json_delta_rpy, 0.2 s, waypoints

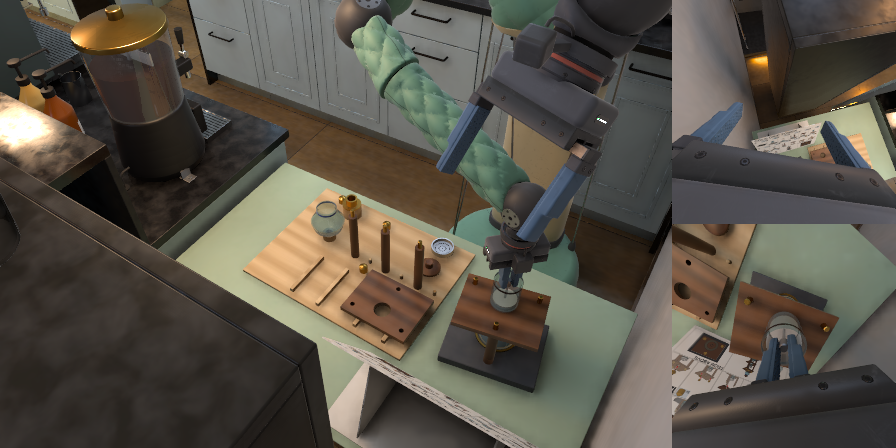R 775 238 219, 0 0 -100, -71 71 0, 12. L 1131 299 772, 56 -20 -81, -40 -91 -5, 110. Camera 1534 449 1164, -53 -46 -72, -60 80 -7

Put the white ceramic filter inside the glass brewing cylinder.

{"right": {"position": {"x": 0.0, "y": 0.0, "z": -4.0}, "rotation": {"roll": -0.4, "pitch": 0.0, "yaw": 0.6}, "grip": 0.07}, "left": {"position": {"x": -0.5, "y": 0.0, "z": 0.4}, "rotation": {"roll": -0.2, "pitch": 0.5, "yaw": 0.3}}}
